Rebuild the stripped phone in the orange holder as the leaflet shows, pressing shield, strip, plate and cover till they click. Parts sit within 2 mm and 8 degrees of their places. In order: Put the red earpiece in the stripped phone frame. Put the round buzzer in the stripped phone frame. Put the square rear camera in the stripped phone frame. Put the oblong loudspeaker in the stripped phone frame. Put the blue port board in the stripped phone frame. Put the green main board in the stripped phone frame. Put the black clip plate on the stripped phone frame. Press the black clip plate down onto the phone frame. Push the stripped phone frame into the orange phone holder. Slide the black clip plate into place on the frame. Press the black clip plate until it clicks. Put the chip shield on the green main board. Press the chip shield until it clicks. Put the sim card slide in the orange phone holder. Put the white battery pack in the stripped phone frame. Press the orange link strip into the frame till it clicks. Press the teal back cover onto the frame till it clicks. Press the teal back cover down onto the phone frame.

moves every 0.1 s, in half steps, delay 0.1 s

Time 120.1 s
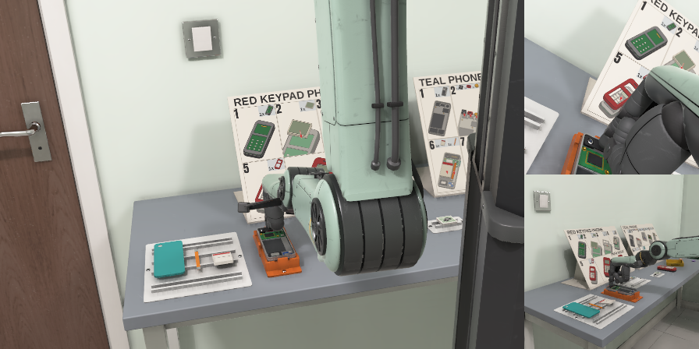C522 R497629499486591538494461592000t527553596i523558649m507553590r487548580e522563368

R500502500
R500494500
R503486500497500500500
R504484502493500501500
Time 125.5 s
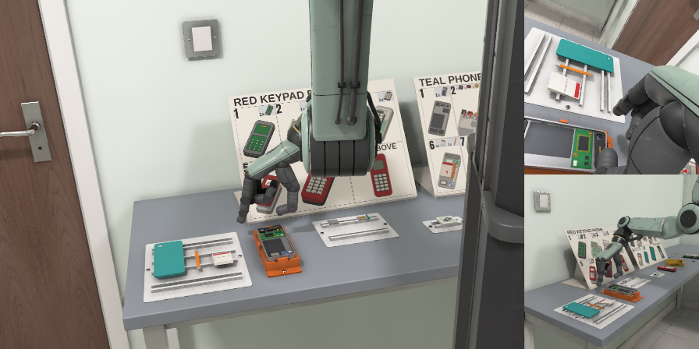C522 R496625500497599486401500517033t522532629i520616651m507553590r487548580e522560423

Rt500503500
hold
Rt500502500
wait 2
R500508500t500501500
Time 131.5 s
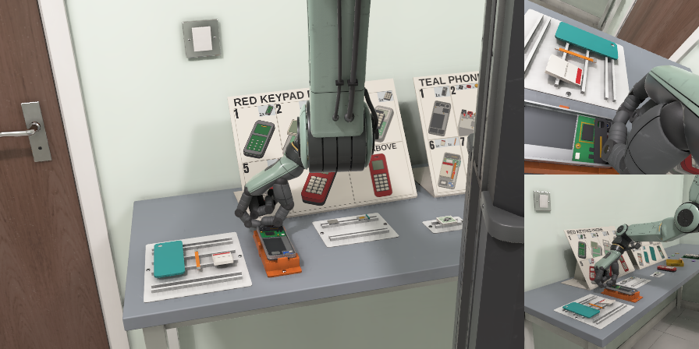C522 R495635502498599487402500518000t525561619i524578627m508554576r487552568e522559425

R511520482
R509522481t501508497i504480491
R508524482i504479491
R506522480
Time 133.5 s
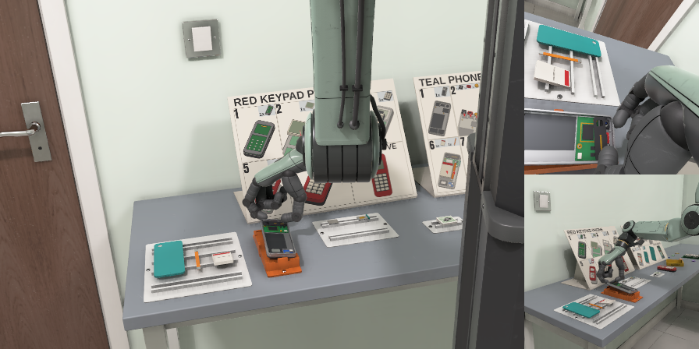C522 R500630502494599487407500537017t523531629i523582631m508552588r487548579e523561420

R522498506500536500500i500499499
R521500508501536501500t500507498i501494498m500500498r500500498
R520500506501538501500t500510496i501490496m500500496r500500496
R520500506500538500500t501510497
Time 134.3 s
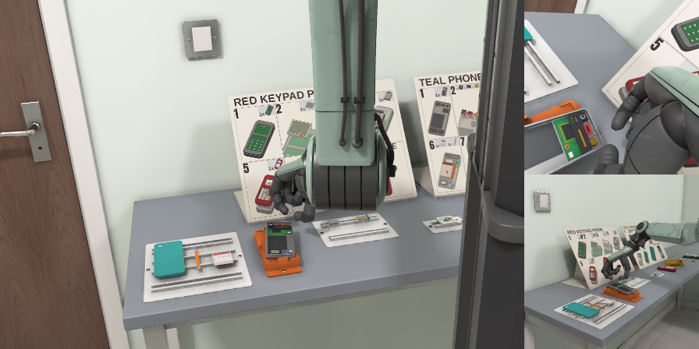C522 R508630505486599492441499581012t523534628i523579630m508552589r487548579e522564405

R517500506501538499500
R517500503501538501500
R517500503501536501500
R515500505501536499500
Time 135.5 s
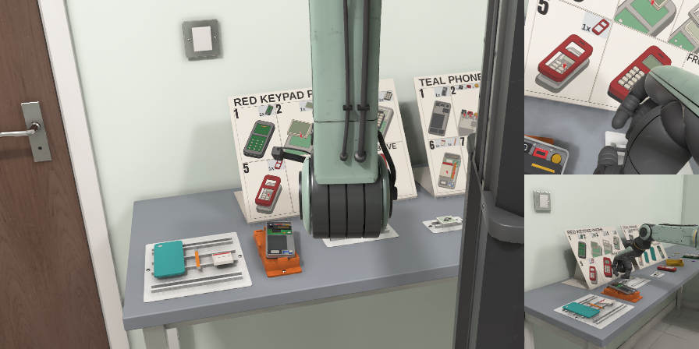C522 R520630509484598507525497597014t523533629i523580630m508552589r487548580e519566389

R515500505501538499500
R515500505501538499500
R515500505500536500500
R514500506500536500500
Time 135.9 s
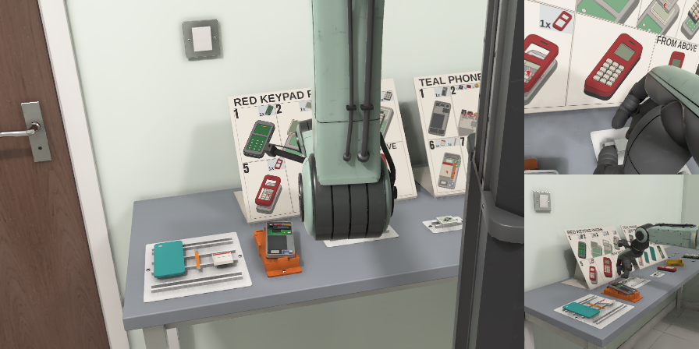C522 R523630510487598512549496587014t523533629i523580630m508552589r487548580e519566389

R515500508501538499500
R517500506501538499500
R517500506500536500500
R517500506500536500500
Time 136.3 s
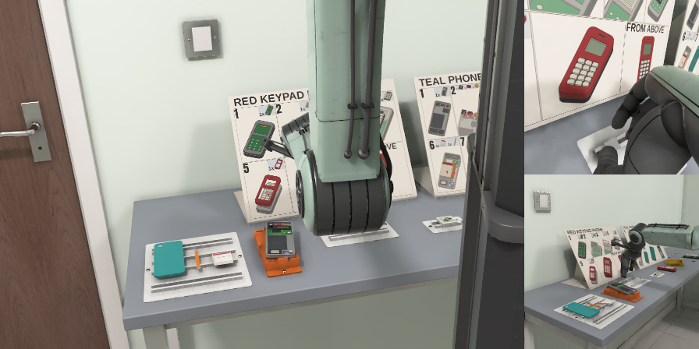C522 R527630512490598516571496570014t523533629i523580630m508552589r487548580e519566392

R517500506500536500500
R517502506500536500500
R518502508501538499500
R518500508501538499500
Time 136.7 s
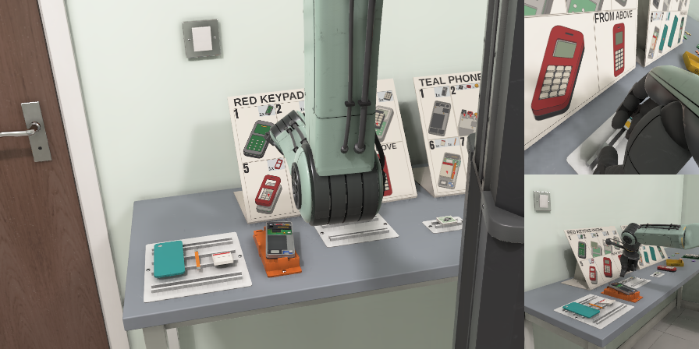C522 R531630513496598519590495544014t523533629i523580630m508552589r487548580e518565400

R519502509500536500500
R519504509499534499500
R518502508499530499500
R515504508500524500500
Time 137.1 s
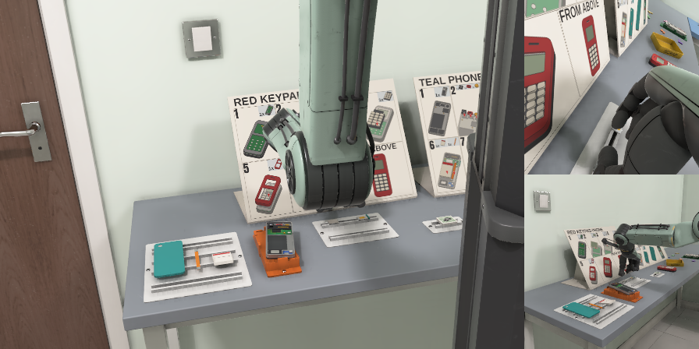C522 R535630515501598520597495522014t523533629i523580630m508552589r487548580e517564407

R513508505500520500500
R507510502499514499500
R503512500
R500508500500502500500
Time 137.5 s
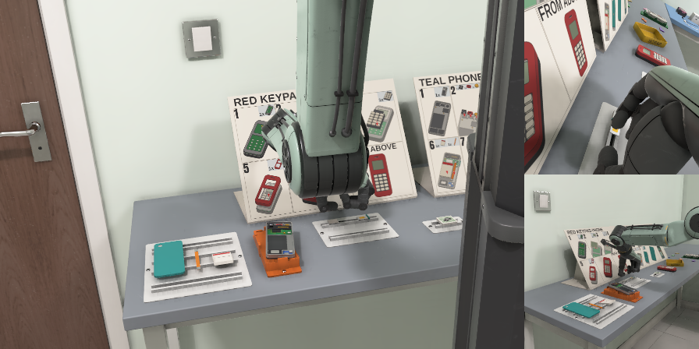C522 R538632516503598519599495509014t523533629i523580630m508552589r487548580e516563414

hold
R500500500
hold
R501500501
R510500505
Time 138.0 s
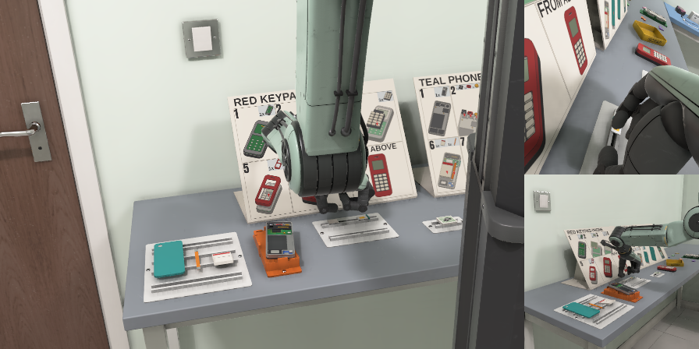C522 R538633516503598520599495509014t523533629i523580630m508552589r487548580e516562414

R518502508500498503500
R519502509
R518504511500498503500
R517506509500498503500
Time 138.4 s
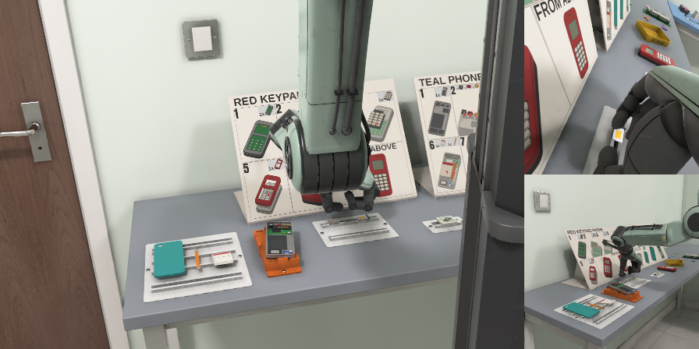C522 R542634518501598519599497510014t523533629i523580630m508552589r487548580e517562416

R514510506500498503500
R510512505
R508512503500500503500
R506514503
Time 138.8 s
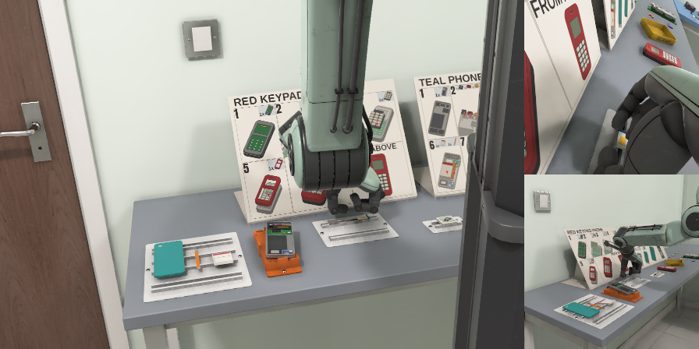C522 R544636519499598519599499511014t523533629i523580630m508552589r487548580e518562417

R504516502500498503500
R503518500
R500518500
R500512500
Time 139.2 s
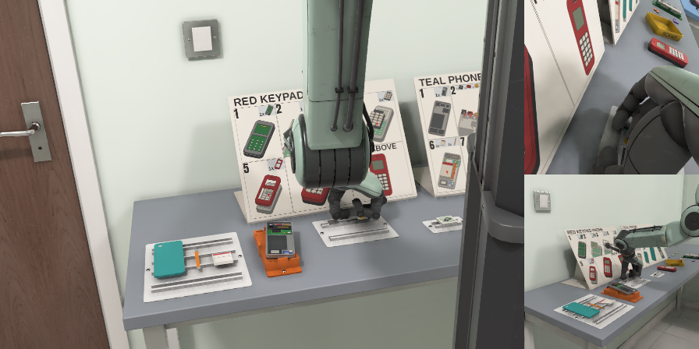C522 R545640520497598519599500512014t523533629i523580630m508552589r487548580e519561418

hold
hold
R501500499t499503500i500497500
R501498499t499505500i500495500
R500498500
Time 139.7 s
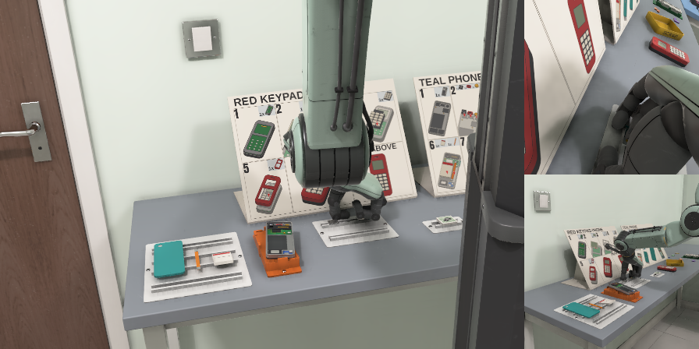C522 R545640520497598519599500512013t523534628i523579630m508552589r487548580e519561418

Rt500503500i500495500
Ri501495500
R500498500
Rt500501500i500495500
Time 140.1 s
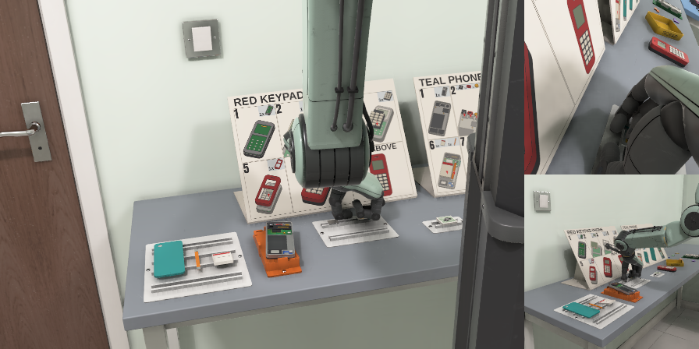C522 R545640520497598519599500512005t522539628i524573630m508552589r487548580e519561418

Rt500502500i500495500
Rt500503500i500495500
Rt500504500i500495500
R500494500t500504500i500495500
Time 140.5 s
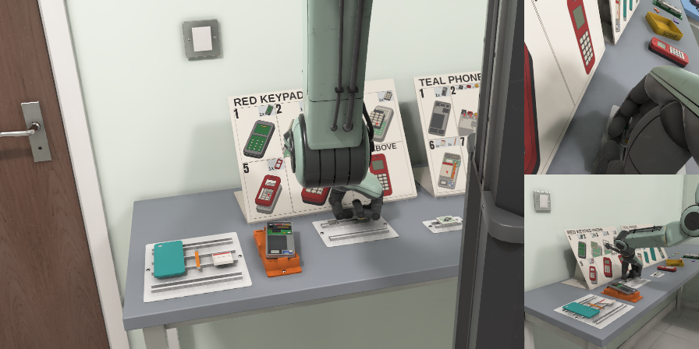C522 R545640520497598519599500512000t522541629i525567631m508552589r487548580e519561418

R500486500t500504500
R500482500t500504500i500498500
R499482499t500504500
R499488499t500504500
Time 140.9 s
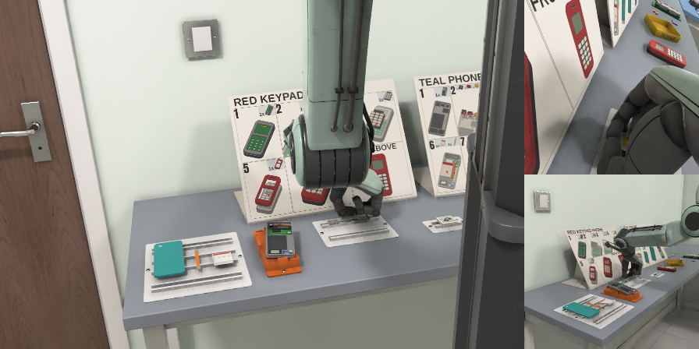C522 R545637520497598519599500512000t522546629i525563631m508552589r487548580e519562417

Rt500500499
Rt501502498i501497498m500500499r500500498
Rm500500497r500500497
R501498501r500500497
R501492499t500498500i499503500r500500499
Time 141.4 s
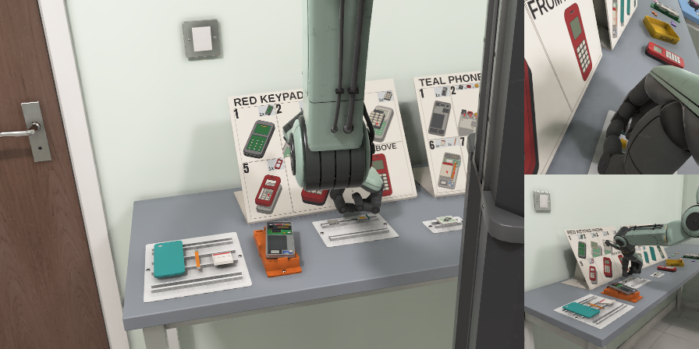C522 R544636520497598519599500512000t522547628i526562630m508552588r487548578e519562417

R500484497t500491501i498511500m500500502r500500501
R500482492t500487501i498517500r500500503
R502484487t500488501i498514500m500500503
R502488485t500493500
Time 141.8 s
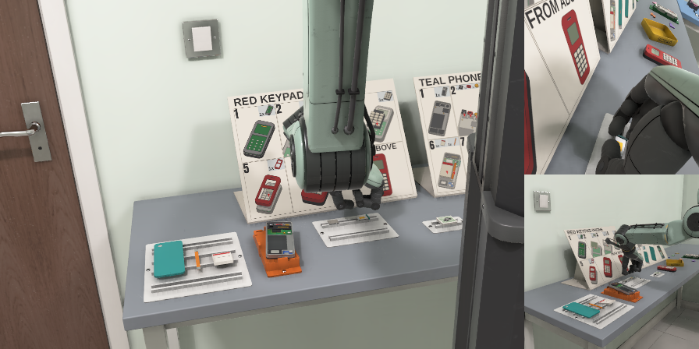C522 R545633518497598519599500512007t522537629i524575630m508552588r487548579e519562414

R502490485
R500494489
R502496496
hold
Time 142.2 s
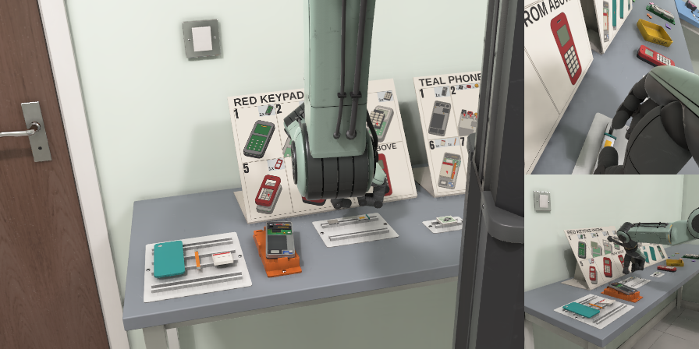C522 R545631516497598519599500512014t522533629i523580630m508552590r487548580e519563412

hold
R507502507499500496500
R515502513497500491500
R518504516496500490500
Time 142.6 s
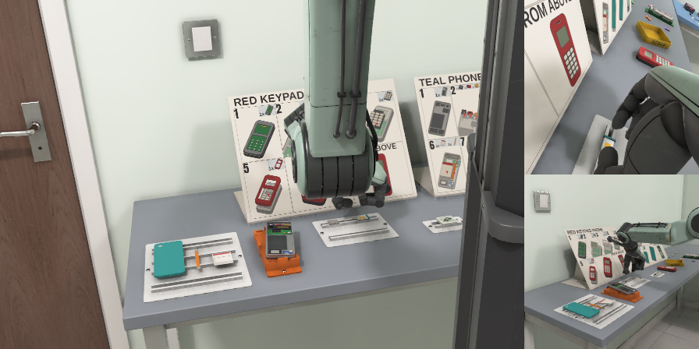C522 R547631517500598518599497512014t522533629i523580630m508552590r487548580e519563414

R516504515496500490500
R514508512498500489500
R510510510498500489500
R507512507497502491500
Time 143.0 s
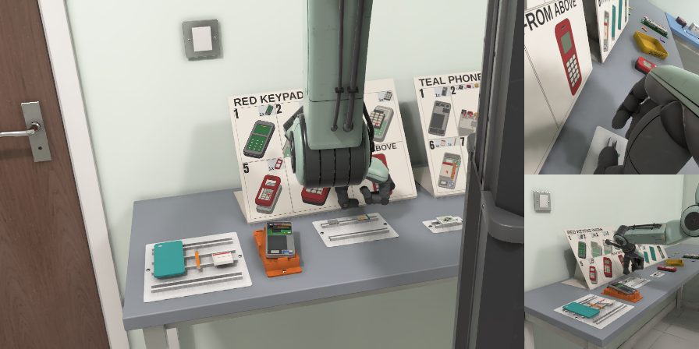C522 R550632519507598516599491512014t522533629i523580630m508552590r487548580e519561418

R507512507497502491500
R504516504497500491500
R503520503497500491500
R500520503
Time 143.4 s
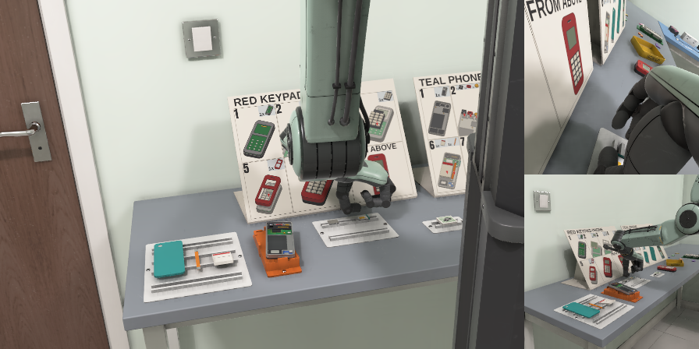C522 R552636521515598513598484511014t522533629i523580630m508552590r487548580e518560423

R500520500500500497500
hold
hold
R500500500
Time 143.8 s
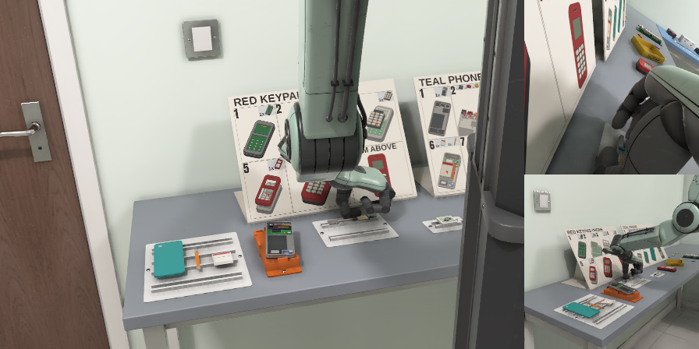C522 R552639521516598513598483511014t522533629i523580630m508552590r487548580e518559425

hold
Rt500502500i500498500
Rt500505500i501495500
hold
Ri501495500
Ri500495500
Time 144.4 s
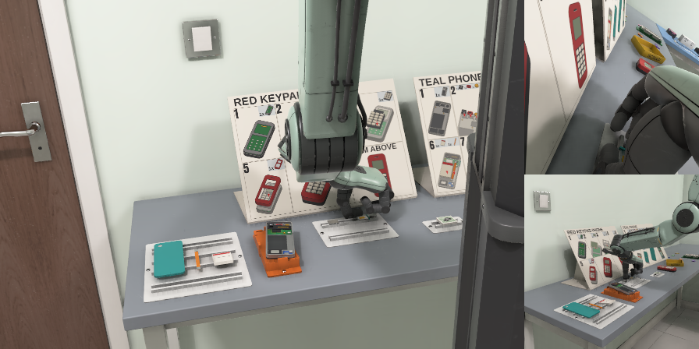C522 R552639521516598513598483511007t522537629i524575630m508552590r487548580e518559425

Rt500501500i500495500
Rt500502500i500495500
Rt500503500i501495500
Rt500503500i501495500
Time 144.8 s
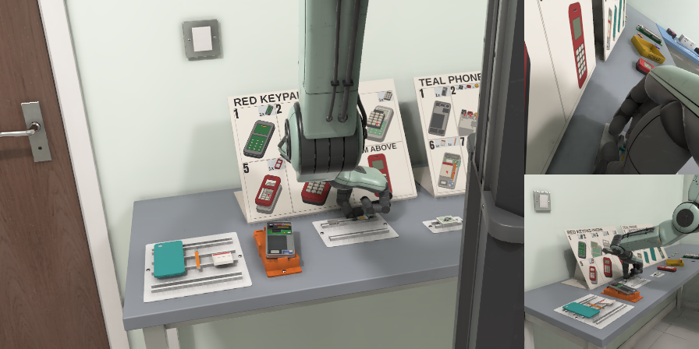C522 R552639521516598513598483511003t522539629i524569631m508552590r487548580e518559425

Rt500504500i501495500
Rt500504500i500495500
Rt500504500i500497500
Rt500504500
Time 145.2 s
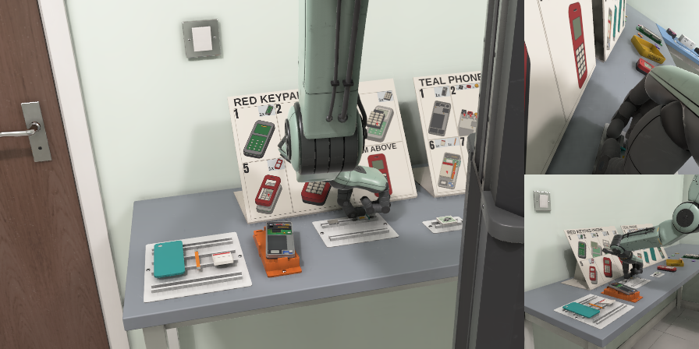C522 R552639521516598513598483511000t522544629i525563631m508552590r487548580e518559425

R500494500t500505500
R500486500t500505500
R500482500t500500499
R499482499t500502498i500497498m500500498r500500498
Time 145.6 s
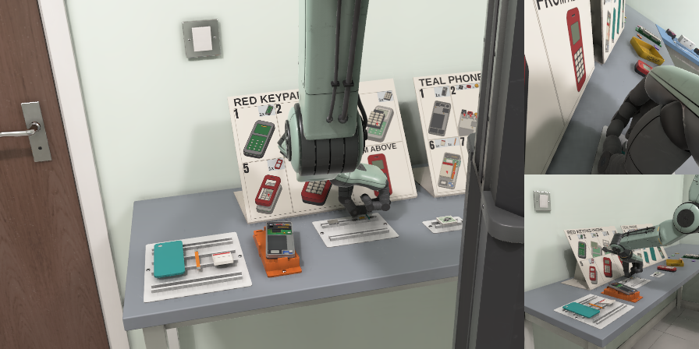C522 R552636521516598513598483511000t522547629i525563631m508552590r487548580e518559424

Rm500500497r500500497
Rm500500496r500500496
R500500500i500498499m500500496r500500497
Rm500500497r500501497
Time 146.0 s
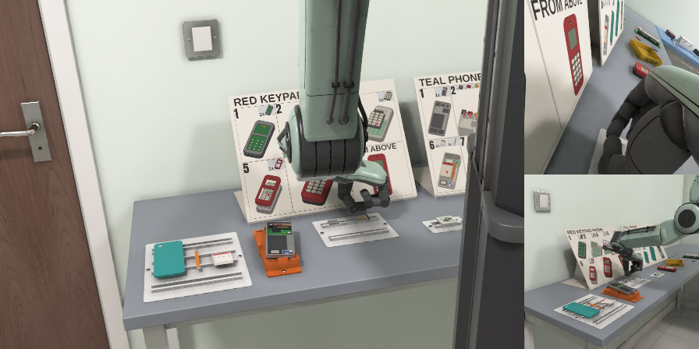C522 R552635521516598513598483511000t522547628i525562630m508552586r487548576e518560423

R501498499m500500498
R501490499t500498500i499503500m499500500r500501500
R500484497t500491500i498511500m499500503r500499504
R500484492t500487500i498516500m500501504r500499505
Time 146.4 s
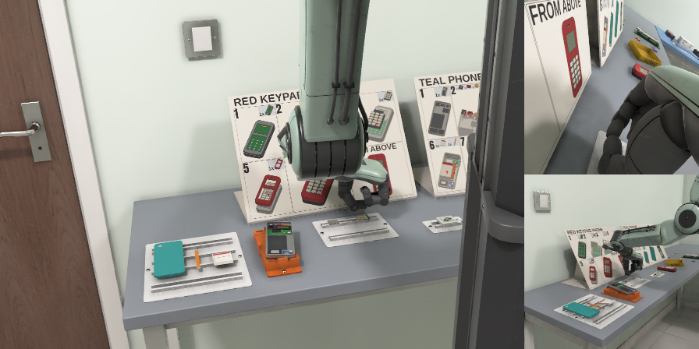C522 R552634521516598513598483511000t522546628i525564630m508552584r487550575e518560423

R502486487t500488501i498514500m500500503r500499504
R503488483m500500503r500500502
R502490482t500497500
R500492489
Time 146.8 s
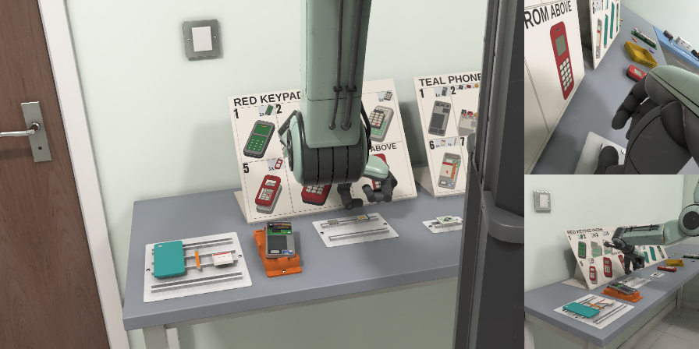C522 R552631518516598513598483511014t522533629i523580630m508552589r487548579e518561419

R500496497
hold
hold
R500502508
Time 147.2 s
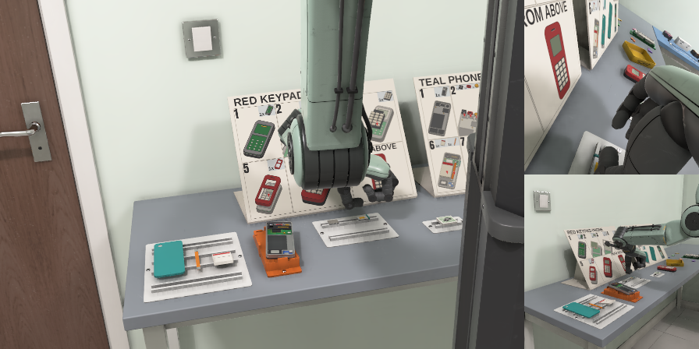C522 R552630517516598513598483511014t522533628i523580630m508552589r487548579e518562417

R497504514497500500500
R497506514496498498500
R498510513
R498514510497498497500
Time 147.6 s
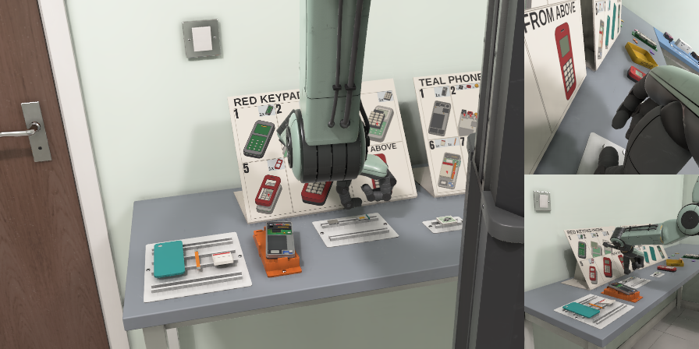C522 R552632520517598511598482513014t522533628i523580630m508552589r487548580e518560422

R498516507
R498520504496500498500
R499522501
R500522503497498500500
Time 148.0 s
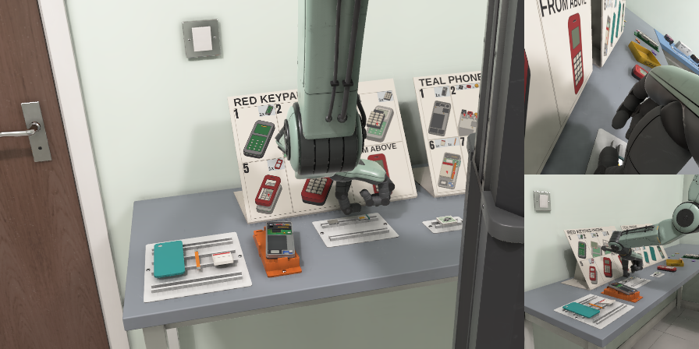C522 R552636521518598509597481514014t522533628i523580630m508552589r487548580e517559426

R499520501
R500512500
hold
hold
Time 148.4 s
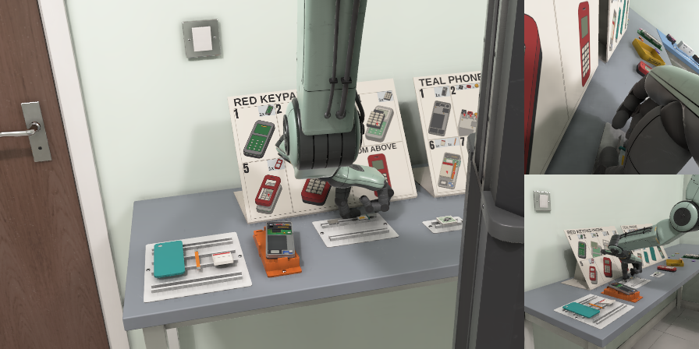C522 R552639521518598508597481514014t522532628i523580630m508552589r487548580e517558427

hold
Rt500501500i500499500
Rt500505500i500495500
hold
Ri500495500
Ri501495500
Rt500501500i501495500
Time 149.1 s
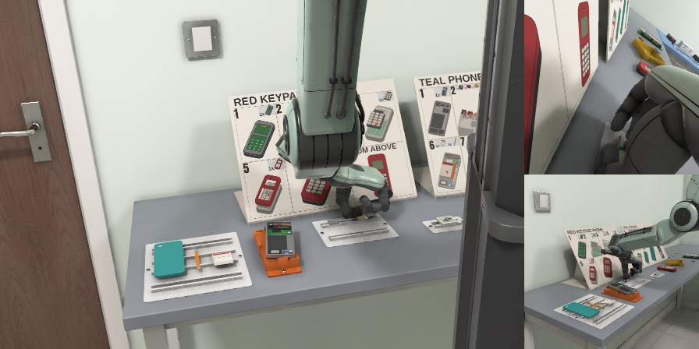C522 R552639521518598508597481514007t522537628i524575631m508552589r487548580e517558427

Rt500502500i501495500
Rt500503500i500495500
Rt500503500i500495500
Rt500504500i500495500
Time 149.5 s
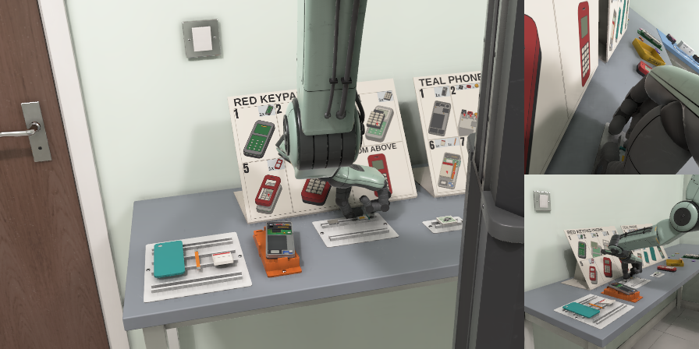C522 R552639521518598508597481515002t522539628i525569631m508552589r487548580e517558427

Rt500504500i501495500
Rt500504500
Rt500504500i500497500
Rt500504500
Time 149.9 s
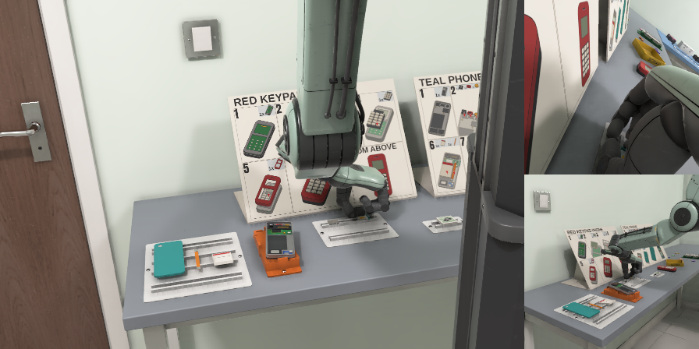C522 R552639521518598508597481515000t522544629i525564631m508552589r487548580e517558427

R500498500t500504500i500499500
R500492500t500505500
R500486500t500501499i500498499
R500482500t500501498i500497498m500500497r500500497
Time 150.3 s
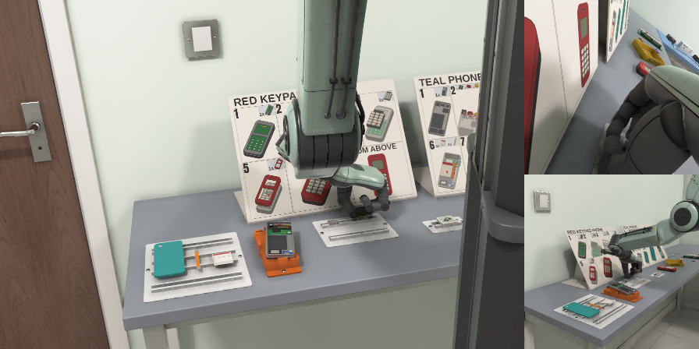C522 R552638521518598508597481515000t522547629i525563631m508552589r487548580e517558427

R500482497t501501498m500500496r500500496
hold
R500498500t500502499m500500497r500501497
Rm500500497
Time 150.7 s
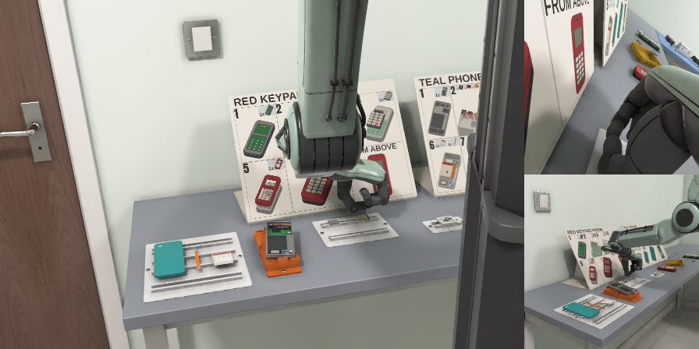C522 R552635521518598508597481515000t523547628i525562631m508552586r487549576e517559425

Rr500501498
R500498500
R500490500t500498500i499503500m500500501r500500501
R500484497t500491501i498511500m500500503r500499504
